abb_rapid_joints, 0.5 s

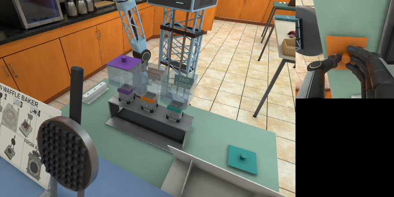R joints -9 78 6 120 18 -19 -19, 444 106 36, 0 0 -100, 98 21 0, 21, tips 0 -20 175, 30 14 176, 0 24 178, -30 15 176. Torso joints 784. Camera 1123 800 732, -58 -54 -61, -69 72 2
MoveAbsJ [-8.9,78.3,5.6,119.6,17.8,-18.5,-18.8], vmax, fine, tool0;
g_MoveTo 20.8;
Set_thumb [0.0,-20.0,174.6];
Set_index [30.3,13.8,175.7];
Set_middle [0.0,24.2,178.2];
Set_ring [-30.3,14.8,176.0];
Set_torso [783.7];

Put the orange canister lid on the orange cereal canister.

MoveAbsJ [-10.4,66.7,5.3,128.1,19.1,-15.2,-18.0], vmax, fine, tool0;
g_MoveTo 6.1;
Set_thumb [0.0,-9.9,171.3];
Set_index [30.3,12.7,175.7];
Set_middle [0.0,11.1,175.1];
Set_ring [-30.3,13.7,175.7];
